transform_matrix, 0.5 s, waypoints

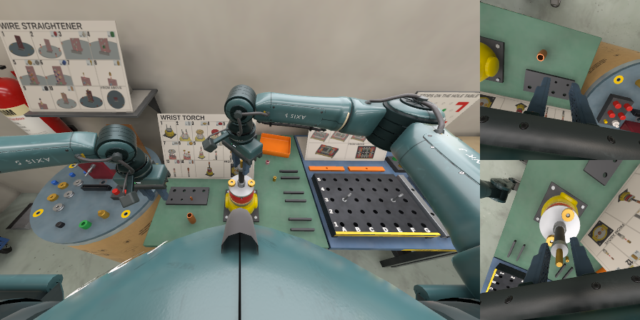R 415 -4 262, 0 -1 -100, 73 68 0, 31. L 341 242 218, 0 0 -100, -1 100 0, 30. Base. Head 0 49. Camera 108 0 644, 66 0 -75, 0 -100 0
right matrix: -0.679 0.735 0.002 0.415 0.735 0.678 -0.008 -0.004 -0.007 -0.004 -1.000 0.262; gripper: 0.031
left matrix: -1.000 -0.014 -0.001 0.341 -0.014 1.000 0.001 0.242 0.001 0.001 -1.000 0.218; gripper: 0.030
base: 0.000 0.000 0.000
head: -0.001 0.850

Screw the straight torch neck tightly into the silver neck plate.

right matrix: -0.962 -0.273 0.003 0.415 -0.273 0.962 -0.004 -0.004 -0.002 -0.005 -1.000 0.263
head: -0.002 0.849
